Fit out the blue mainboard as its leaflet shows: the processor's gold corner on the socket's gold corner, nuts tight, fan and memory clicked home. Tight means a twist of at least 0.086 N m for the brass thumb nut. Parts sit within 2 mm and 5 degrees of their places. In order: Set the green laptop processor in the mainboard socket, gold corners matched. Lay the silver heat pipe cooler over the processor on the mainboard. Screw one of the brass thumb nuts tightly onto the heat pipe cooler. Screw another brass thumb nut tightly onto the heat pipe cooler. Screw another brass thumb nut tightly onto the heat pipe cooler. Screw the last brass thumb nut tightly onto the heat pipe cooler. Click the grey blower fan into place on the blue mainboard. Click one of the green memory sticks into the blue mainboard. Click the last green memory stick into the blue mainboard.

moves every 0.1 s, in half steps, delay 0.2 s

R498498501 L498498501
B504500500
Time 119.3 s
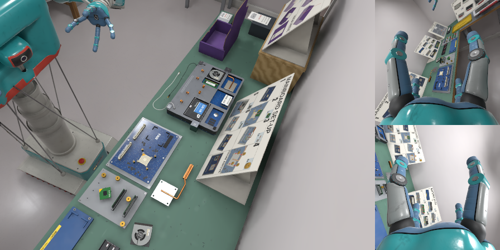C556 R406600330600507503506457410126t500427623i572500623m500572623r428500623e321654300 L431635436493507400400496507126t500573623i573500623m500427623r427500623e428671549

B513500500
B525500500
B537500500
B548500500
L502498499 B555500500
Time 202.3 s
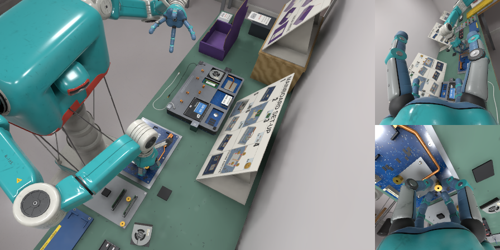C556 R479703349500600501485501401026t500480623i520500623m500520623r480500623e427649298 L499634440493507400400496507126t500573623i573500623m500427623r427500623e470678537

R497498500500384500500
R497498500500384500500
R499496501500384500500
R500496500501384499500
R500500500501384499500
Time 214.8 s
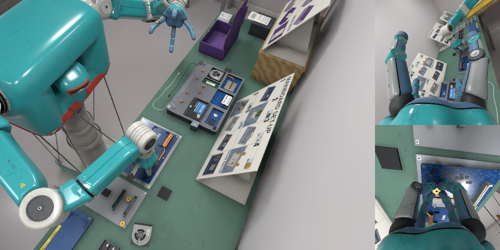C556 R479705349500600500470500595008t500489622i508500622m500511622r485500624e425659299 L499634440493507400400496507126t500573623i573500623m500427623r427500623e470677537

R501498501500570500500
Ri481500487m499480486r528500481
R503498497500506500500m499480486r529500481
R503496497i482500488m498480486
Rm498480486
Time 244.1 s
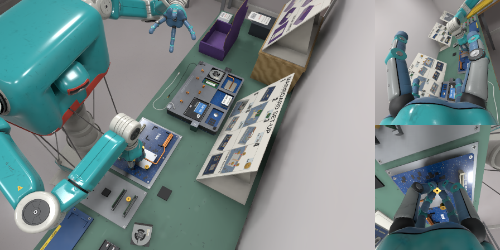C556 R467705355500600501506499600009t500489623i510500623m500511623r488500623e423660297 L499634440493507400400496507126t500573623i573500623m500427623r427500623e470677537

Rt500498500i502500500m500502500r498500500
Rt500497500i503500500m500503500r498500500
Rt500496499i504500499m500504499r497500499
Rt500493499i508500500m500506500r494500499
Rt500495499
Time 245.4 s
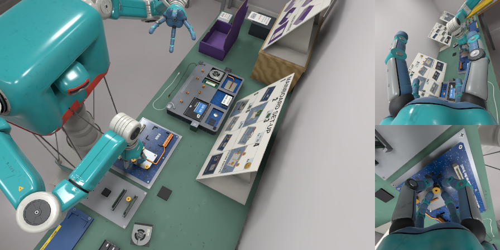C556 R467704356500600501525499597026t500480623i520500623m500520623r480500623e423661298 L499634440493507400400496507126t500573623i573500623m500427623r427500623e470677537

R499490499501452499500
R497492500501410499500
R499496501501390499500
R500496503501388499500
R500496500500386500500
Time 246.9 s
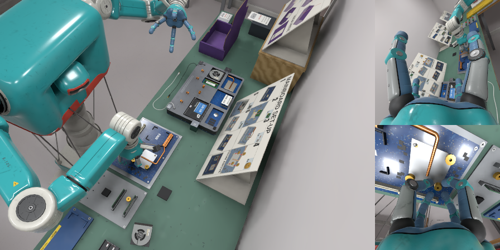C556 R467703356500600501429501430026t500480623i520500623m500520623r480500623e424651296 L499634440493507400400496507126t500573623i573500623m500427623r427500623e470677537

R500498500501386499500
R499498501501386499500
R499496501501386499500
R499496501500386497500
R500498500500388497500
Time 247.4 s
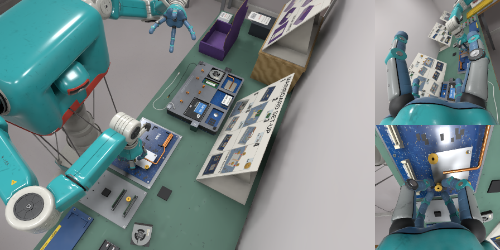C556 R467703356500600502528502404026t500480623i520500623m500520623r480500623e424648295 L499634440493507400400496507126t500573623i573500623m500427623r427500623e470677537

R500498500500388500500
R499498499500386500500
R499498501501386499500
R499498501501386499500
R499502501499386499500
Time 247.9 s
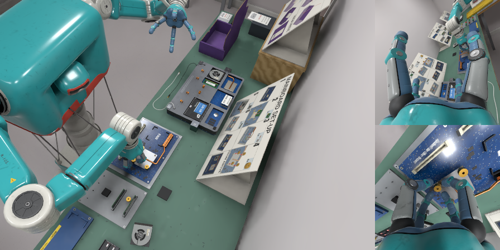C556 R467703355500600501598501478026t500480623i520500623m500520623r480500623e425646295 L499634440493507400400496507126t500573623i573500623m500427623r427500623e470677537

R500506500499394499500t500504500i496500500m500496500r504500500
R499504501501434499500t500505500i495500500m500495500
Rt500505500m500495500r505500500
R499498499500496500500t500505500i495500500m500495500r505500500
Rt500505500i495500500m500495500r505500500
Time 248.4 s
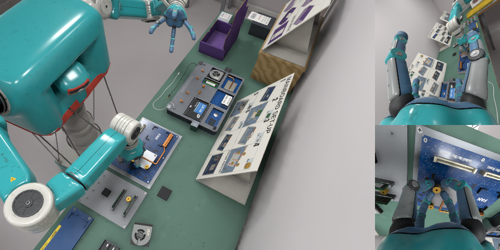C556 R467704356500600501582499557020t500484623i517500623m500517623r483500623e425645295 L499634440493507400400496507126t500573623i573500623m500427623r427500623e470677537

Rt500505500i495500500m500495500r505500500
R499498501t500500499i495500500m500499500r500500499
Rt500502499i498500499m500497499r503500499
Rt500509496i489500494m500487493r513500494
Rt500516491i481500487m500478486r522500487
Rt500516490i479500486m500477485r523500485
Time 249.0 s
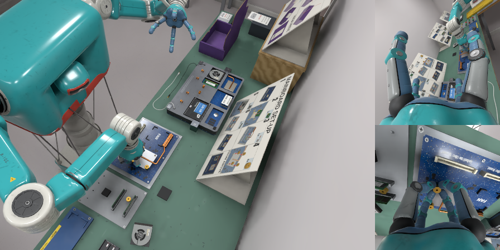C556 R467704356500600501582499558013t500487623i512500624m500513624r486500624e425645295 L499634440493507400400496507126t500573623i573500623m500427623r427500623e470677537

R499498501r522500486
R499500501500508500500t500515491
R499500501500548500500
R499498501499590501500t500516491i479500487m500477486r523500486
R499500501499610501500t500517489i477500484m500475483r525500483
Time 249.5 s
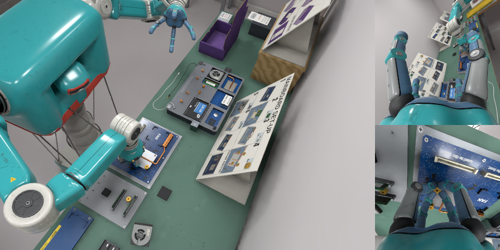C556 R467705355500600501583500556009t500489623i510500622m500511623r488500623e425645295 L499634440493507400400496507126t500573623i573500623m500427623r427500623e470677537

R497500500500614500500
R497498500500614500500
R497500500500614503500
R497500500500614503500
R496498501500614500500e499504499
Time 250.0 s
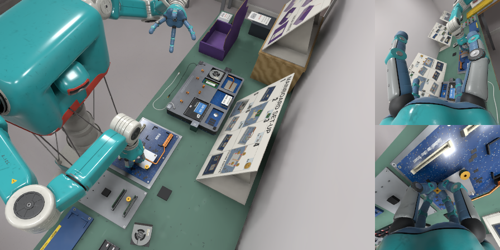C556 R467705356500600501593500463009t500489622i510500622m500512623r488500623e425647295 L499634440493507400400496507126t500573623i573500623m500427623r427500623e470677537

R496498501500614500500
R496500501499614501500
R496500501500614503500
R496498501501614501500
R496500501499614501500
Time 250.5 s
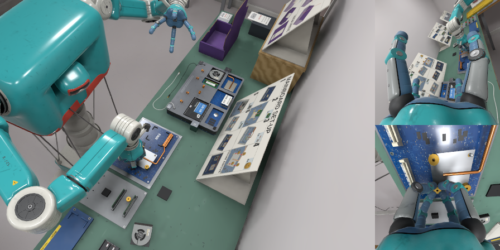C556 R467705355500600501512501401009t500489622i510500622m500512623r488500622e424649295 L499634440493507400400496507126t500573623i573500623m500427623r427500623e470678537

R494500503499614501500
R494498503499612501500
R494500503500612503500
R494500503500614500500
R494500503500614500500
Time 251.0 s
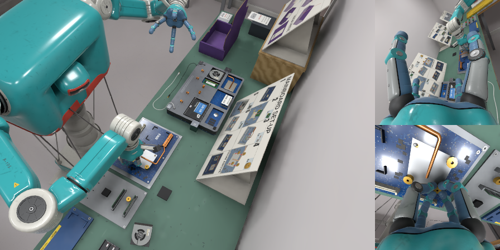C556 R467705355500600501418501442009t500489623i511500622m500511623r488500622e424653296 L499634440493507400400496507126t500573623i573500623m500427623r427500623e470678537

R496500504500612503500
R496500504500612503500
R496500504499614501500
R496500504499614501500
R497500503499614501500
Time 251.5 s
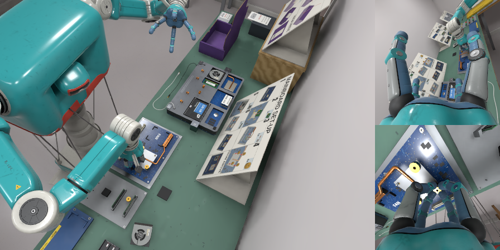C556 R467705355500600501410499544009t500489623i511500622m500511623r488500622e423657296 L499634440493507400400496507126t500573623i573500623m500427623r427500623e470678537

R497500503500614500500m499476484r524500484
R496500501500616500500
R496500501500608503500
R499500501500568503500
Ri482499488m499481487
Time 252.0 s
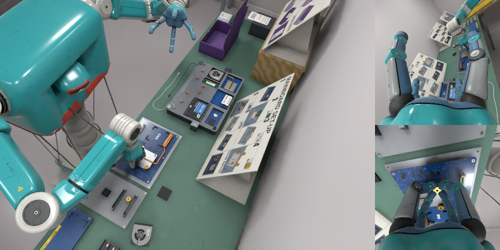C556 R467705355501600501495499600009t500488623i510500622m500511623r487500623e423662297 L499634440493507400400496507126t500573623i573500623m500427623r427500623e470678537

R500498494499506499500t500521488i483499489m499482488r527499482
R500496494i483499489m499482488r527499482
R500496494500502500500i483498489m498482488r527498483
Ri482498488m498481487r527498482
Ri482498488m498481487r527498482
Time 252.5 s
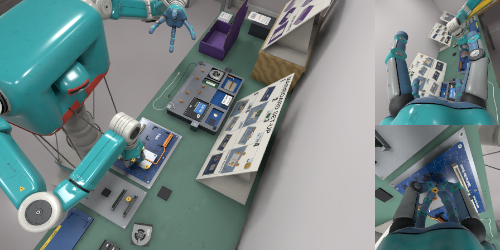C556 R467705356500600501524499597009t500486624i508500621m500508622r486500623e423663298 L499634440493507400400496507126t500573623i573500623m500427623r427500623e470678537

R499498496t499521487i482497488m498481487r527497482
Rt500516491i486498492m498485491r522498488
Rt500506498i495499498m499495498r508499497
Rt500499500i501500500m500501500r499500500
Rt500498500i502500500m500502500r498500500
Rt500497499i503500499m500503499r497500499
Rt500496499i504500499m500503499r497500499
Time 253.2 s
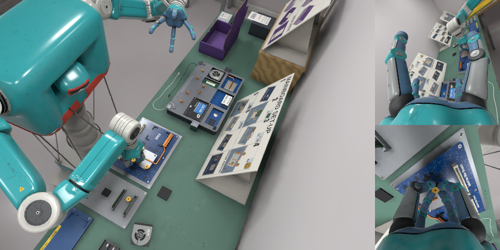C556 R467704356500600501525499597012t500485624i510500622m500511623r484500624e423663298 L499634440493507400400496507126t500573623i573500623m500427623r427500623e470678537

Rt500495499i509500500m500508499r495500499
R500496500i508500501m500509500r497500500
Rt500498500i506500502m500506501
hold
R499496501i502500501m500500501
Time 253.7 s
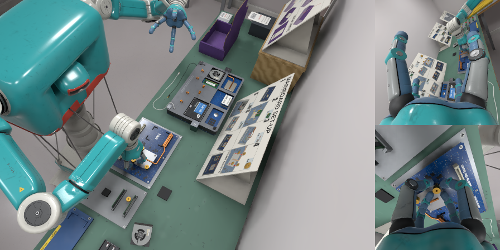C556 R467705355500600501525499597026t500480623i518500622m500519622r480500623e422663298 L499634440493507400400496507126t500573623i573500623m500427623r427500623e470678537

R499488501
R499478501
R499474501
R499474499
R499482499e504478496
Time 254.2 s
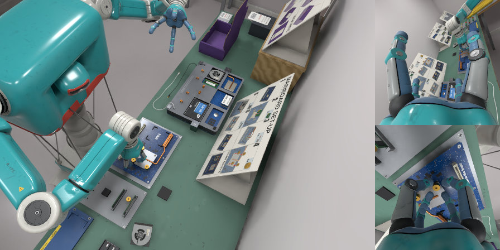C556 R467702356500600501525499597027t500480623i520500623m500520623r479500623e423662298 L499634440493507400400496507126t500573623i573500623m500427623r427500623e470678537

R499490501e503476494
hold
hold
hold
Rt500498501i504500501m500503501r497500501
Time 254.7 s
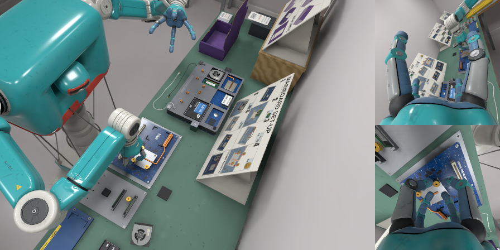C556 R467699356500600501525499597027t500480623i520500623m500520623r479500623e424658297 L499634440493507400400496507126t500573623i573500623m500427623r427500623e470677537

Rt500485504i517500504m500515504r486500504
Rt500469505i551500500m500534504r450500500
Rt500455500i567500488m500545500r433500488
Rt500464497i557500483m500539496r442500482
Rt500476495r466500483
Rt500490497i513500490
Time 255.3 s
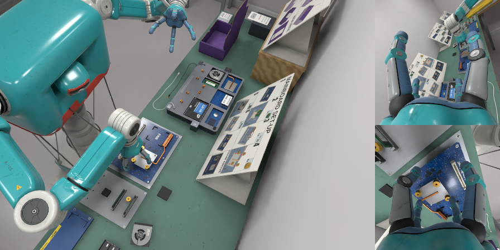C556 R467699356500600501525499597100t500443628i573500623m500556628r428500623e424658297 L499634440493507400400496507126t500573623i573500623m500427623r427500623e470678537

Ri506500495r493500495
Rm500502499
R500492497500488500500t500508500m500492500
R500484494500464500500t500512500m500488500
R499480487500442500500m500489500
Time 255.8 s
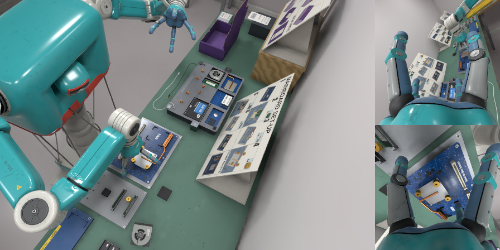C556 R467699356500600501524499597126t500427624i595500610m500572623r404500609e424658297 L499634440493507400400496507126t500573623i573500623m500427623r427500623e470678537

R499480479500426500500t500509499m500490499e492466483
R499484470500418500500t500506499m500490499e487456479
R500486463500416500500t500506500m500489500e480462474
R500488460500414500500t500506500m500488500
R499492459500414500500t500507500m500488500
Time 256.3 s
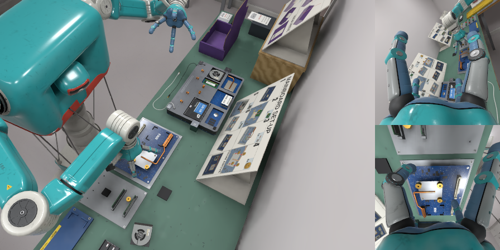C556 R467695350499600500463499593097t500443623i596500609m500554623r404500609e422650294 L499634440493507400400496507126t500573623i573500623m500427623r427500623e470677537

R499494459501416499500t500508500m500488500
R499496459501416499500t500508500m500488500
R500498458500414500500t500508500m500488500
R500500458500414500500t500507500m500488500
R499502459500414500500t500511500m500488500
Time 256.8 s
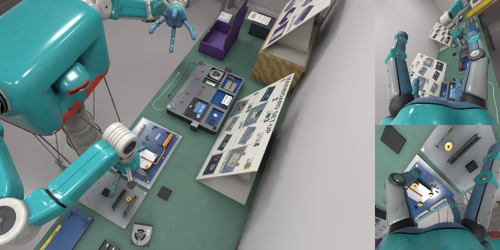C556 R467694338500600500407499537070t500454623i596500609m500537623r404500609e415646288 L499634440493507400400496507126t500573623i573500623m500427623r427500623e470678537

R499504459501414499500t500512500m500488500
R500508460501416499500t500512500m500495500
R499510462500416500500t500513500m500494500
R499512467499416499500t500510500m500499500
R499516473500420497500t500504498m500490497
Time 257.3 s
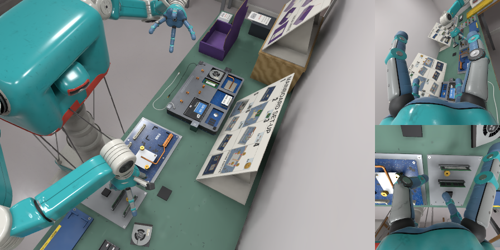C556 R467696327500600501409500459040t500470623i596500609m500523623r404500609e409645284 L499634440493507400400496507126t500573623i573500623m500427623r427500623e470678537

R499518482500434500500t500503500m500498500
R500516492500458500500t500505498m500493497
R501510499500480500500t500512496i498500502m500487494r502500502
R497506500t500501500i500500499m500501500r500500499
R497502500500498500500t500503499i499500501m500495498r501500501
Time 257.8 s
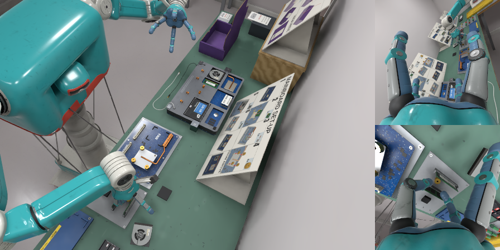C556 R467701322500600500446500416023t500480622i596500609m500516622r404500609e405646283 L499634440493507400400496507126t500573623i573500623m500427623r427500623e470678537

Rt500496503i502500498m500509504r498500498
hold
Rt500497502r498500498
Rr498500498
hold
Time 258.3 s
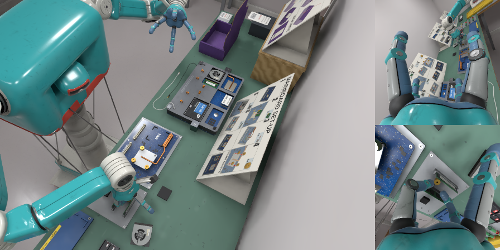C556 R467702322500600500448500415023t500481623i595500610m500517622r405500610e405646283 L499634440493507400400496507126t500573623i573500623m500427623r427500623e470678537

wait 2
R499508501
R496518501
R496526501
R497526500
R500522500
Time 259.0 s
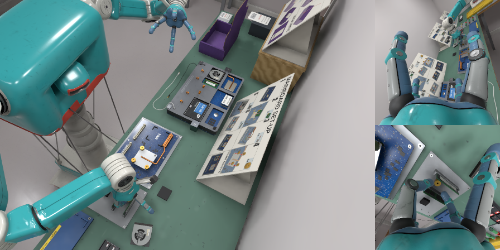C556 R467704322500600500448500415026t500480623i595500610m500519623r406500610e405647283 L499634440493507400400496507126t500573623i573500623m500427623r427500623e470678537

R500516500
R497510500
R497504500
hold
hold
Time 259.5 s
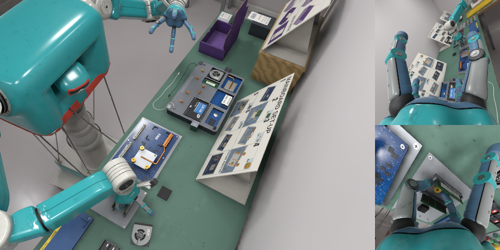C556 R467710322500600500448500415026t500480623i595500610m500519623r406500610e405650283 L499634440493507400400496507126t500573623i573500623m500427623r427500623e470678537

Rt500506500i502500498m500495500r498500498
hold
Rt500506500m500495500
Rt500505500m500495500
Rt500504498i501500499m500494498r498500498
Rt500506497i498500501m500491496r501500501
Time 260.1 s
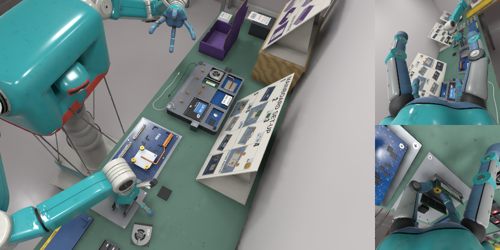C556 R467710322500600500448500415016t500486623i595500610m500515623r406500611e405651283 L499634440493507400400496507126t500573623i573500623m500427623r427500623e470678537

Ri496500503m500491495r503500503
Rt500506497i495500504r505500504
Ri497500502
Rt500505498m500495498
Rt500504499i502500498m500496499
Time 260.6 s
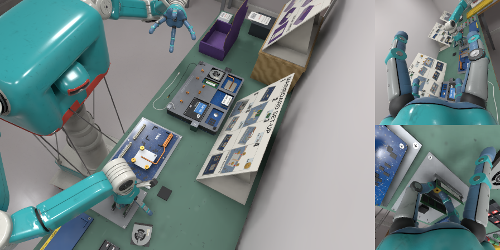C556 R467710322500600500448500415011t500488623i588500615m500512623r409500613e405651283 L499634440493507400400496507126t500573623i573500623m500427623r427500623e470678537

R500492500i504500497r500500499
R499482501i505500496m500495498r499500499
R499470501i505500496m500494497r500500499
R499458501r502500502
R506456514
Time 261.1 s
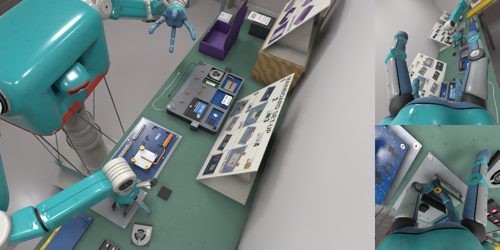C556 R467709322500600500448500415012t500488623i586500617m500514624r412500615e405650283 L499634440493507400400496507126t500573623i573500623m500427623r427500623e470678537

R521464538
R525490545r499500499
R517524531r497500497
R506542514
R500536506
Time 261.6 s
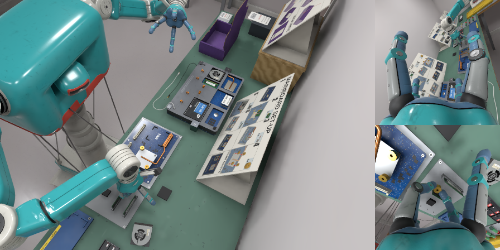C556 R470701328500600500448500415012t500488624i586500617m500513623r413500616e411647285 L499634440493507400400496507126t500573623i573500623m500427623r427500623e470678537

R500524503
R499514501
R500506500
R500500500
R499498501t500502499i503500498m500497499r498500499
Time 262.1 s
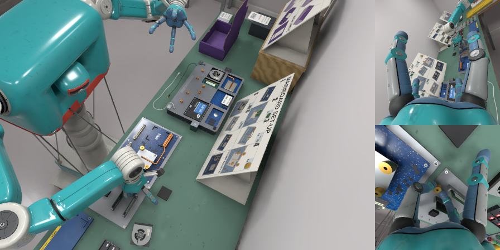C556 R471709330500600500448500415012t500488624i586500617m500513623r413500616e412652287 L499634440493507400400496507126t500573623i573500623m500427623r427500623e470678537

Rt500499500i501500500m500499500r499500500
Rt500498500m500502500
Rt500497500m500503500
Rt500497500i499500501m500504500
Rt500493500i503500498m500506500r497500498
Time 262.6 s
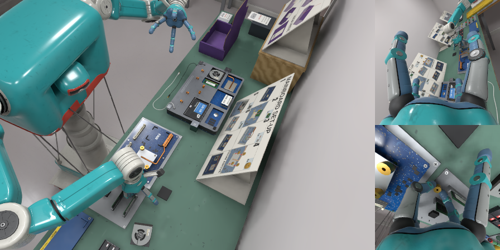C556 R471710330500600500448500415014t500487624i586500617m500514624r413500616e412652287 L499634440493507400400496507126t500573623i573500623m500427623r427500623e470678537

Ri506500495r495500496
Rm500503500r496500497
Rt500499500i504500497r496500497
Ri504500497r492500493
R499492499
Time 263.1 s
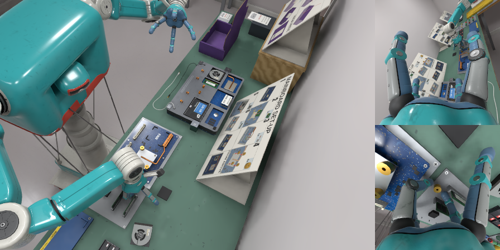C556 R471710330500600500448500415027t500479624i589500615m500520623r412500616e412652287 L499634440493507400400496507126t500573623i573500623m500427623r427500623e470678537

R499482499i503500497
R499470501i504500497
R499460501
R499458501i505500495
R499466501i503500497
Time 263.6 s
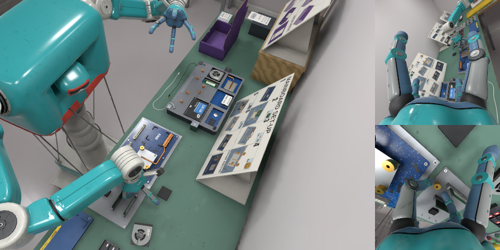C556 R471707330500600500448500415027t500479624i592500612m500520623r408500612e412651287 L499634440493507400400496507126t500573623i573500623m500427623r427500623e470678537

R499480501i503500497
hold
hold
hold
Rt500498500i502500498m500503501r497500497
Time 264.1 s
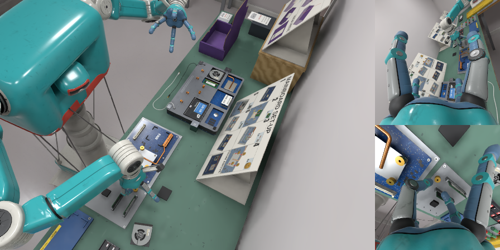C556 R471700330500600500448500415027t500479624i593500611m500520623r408500612e412647287 L499634440493507400400496507126t500573623i573500623m500427623r427500623e470678537

Rt500485504i497500503m500515504r502500502
Rt500469504i489500508m500534504r510500507
Rt500459501i483500510m500545500r517500510
Rt500464496i483500509m500539496r516500508
Rt500476495r511500505
hold
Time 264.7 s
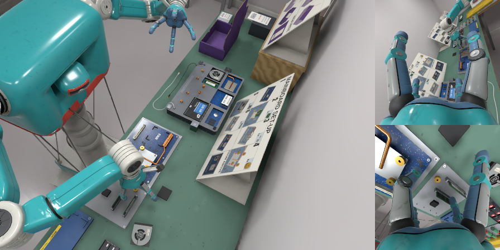C556 R471700330500600500448500415098t500445628i581500620m500556628r420500620e412647287 L499634440493507400400496507126t500573623i573500623m500427623r427500623e470678537

hold
Rm500502499
Rt500502500i497500500m500499500r503500500
R499502501t500512500i489500500m500490500r511500500
R500506500i488500500m500488500r512500500
